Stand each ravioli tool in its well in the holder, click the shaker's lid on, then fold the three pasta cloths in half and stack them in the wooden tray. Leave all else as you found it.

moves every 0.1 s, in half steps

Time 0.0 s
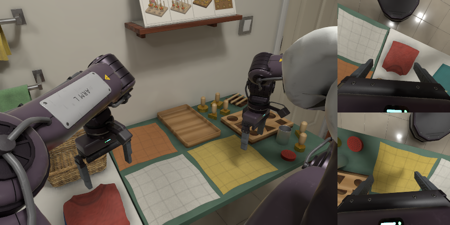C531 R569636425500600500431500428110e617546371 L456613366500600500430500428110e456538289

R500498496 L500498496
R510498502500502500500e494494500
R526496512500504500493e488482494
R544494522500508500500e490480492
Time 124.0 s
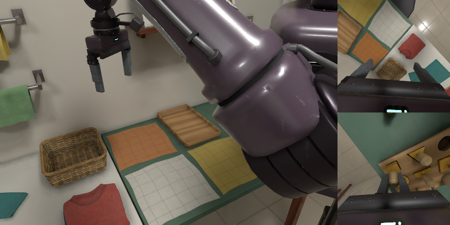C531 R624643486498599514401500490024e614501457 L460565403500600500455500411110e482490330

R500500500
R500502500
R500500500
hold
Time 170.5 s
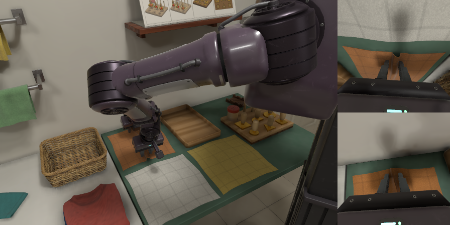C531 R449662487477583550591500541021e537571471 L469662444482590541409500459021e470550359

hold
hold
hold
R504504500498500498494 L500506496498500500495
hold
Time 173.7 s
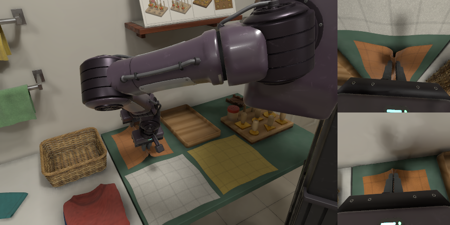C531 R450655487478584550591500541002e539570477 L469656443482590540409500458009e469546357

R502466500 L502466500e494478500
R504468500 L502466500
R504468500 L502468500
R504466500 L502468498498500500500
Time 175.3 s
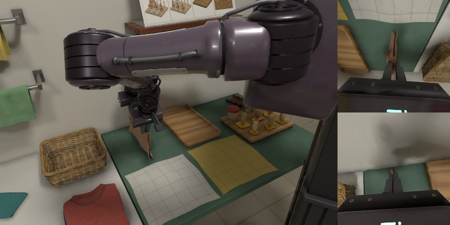C531 R451634487478584550591500541002e541569481 L470635444482590539409500458009e466534353

hold
L504498500
hold
hold
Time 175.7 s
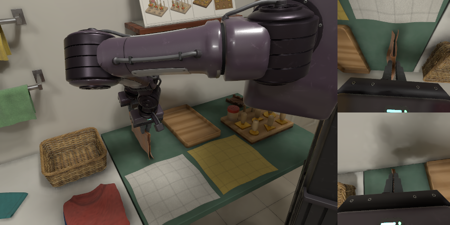C531 R451634487478584550591500541002e541569481 L470635444482590539409500458009e466534354

hold
hold
hold
hold
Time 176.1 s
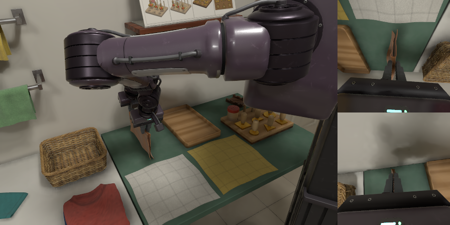C531 R451634488478584550591500541002e541569481 L470635444482590539409500458009e466534354

hold
hold
hold
hold
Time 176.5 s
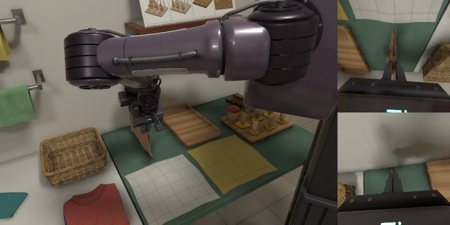C531 R451634488478584550591500541002e541569481 L470635444482590539409500458009e466534354

hold
B496500494
B485501479
B473503461
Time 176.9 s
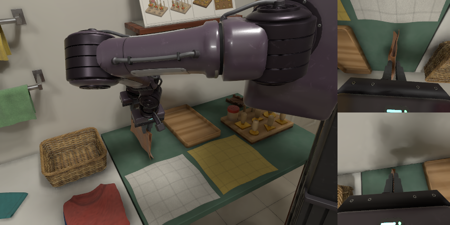C531 R455635490480584550592499539002e546569481 L473635446483590540408500461009e468534355

R512492498500498502500 B466505451
L512494496 B467504452
B474503464
B487501482
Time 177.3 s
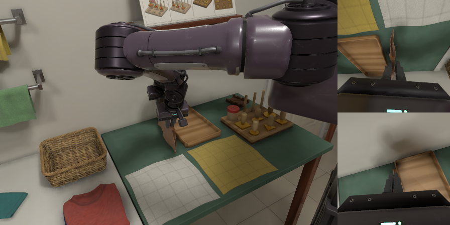C531 R484633497485584552596501527002e571569477 L497634451488590542404499474009e476534363

R488506502
hold
hold
hold
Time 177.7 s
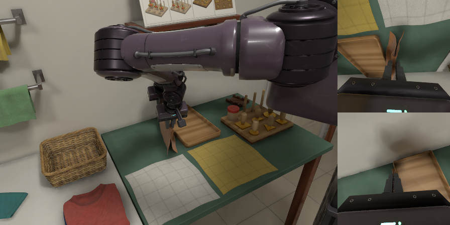C531 R482635499486584552597499526002e571568477 L494636452489590542403500474009e476534364

hold
hold
hold
hold
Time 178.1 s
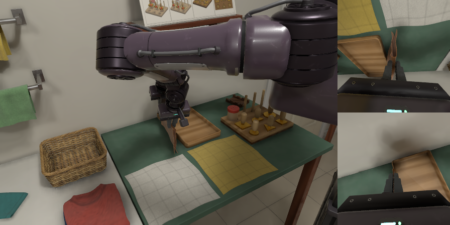C531 R484634498486584553597500526002e572569477 L496635452488590542403500474009e476534364

hold
hold
hold
hold
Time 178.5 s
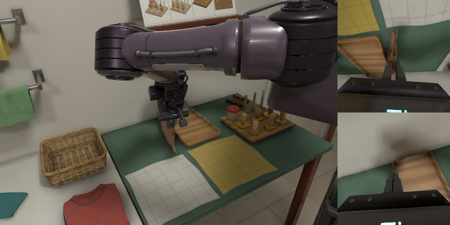C531 R484634498486584552597500526002e572569477 L496635452489590542403500474009e476534363

hold
hold
hold
hold
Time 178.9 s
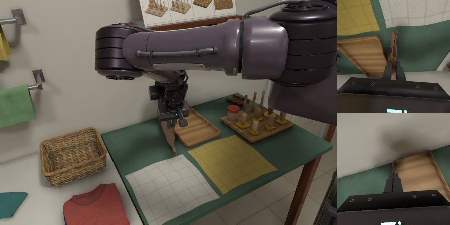C531 R484634498486584552597500526002e572569477 L496635452489590542403500474009e476534363

hold
hold
hold
hold
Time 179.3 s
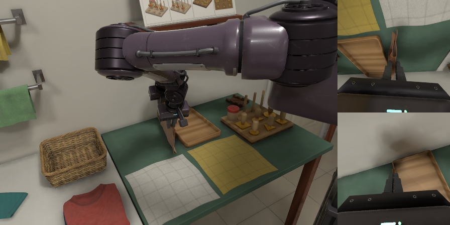C531 R484634498486584552597500526002e572569477 L496635452489590542403500474009e476534363

hold
hold
hold
Le498526486
Le498552472
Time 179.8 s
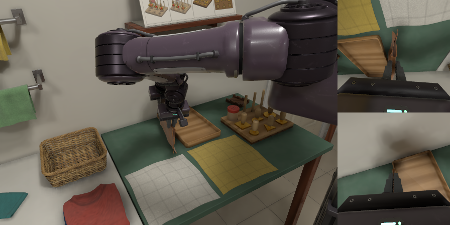C531 R484634498486584552597500526002e572568477 L496635452489590542403500475009e476536362

Le502564468
Le508568470
Le512568472
L502498500e516566476
